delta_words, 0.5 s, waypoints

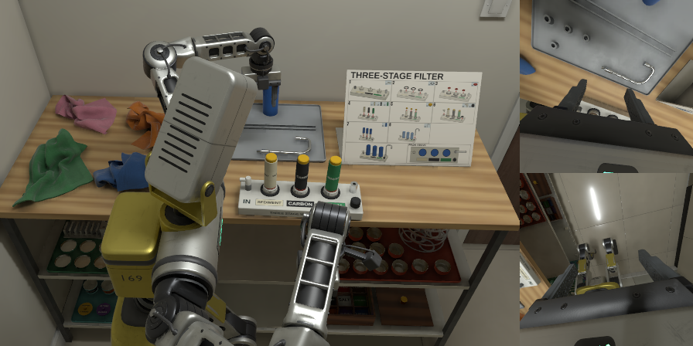R 121 825 530, 0 100 0, -1 0 -100, 110. L 14 893 1246, 1 100 -2, 99 0 16, 68. Base. Camera 1938, 1 69 72, 100 -1 0

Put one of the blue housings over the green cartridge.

R right 0 L left 97 down 9 away 98 ccw 32 B500500500
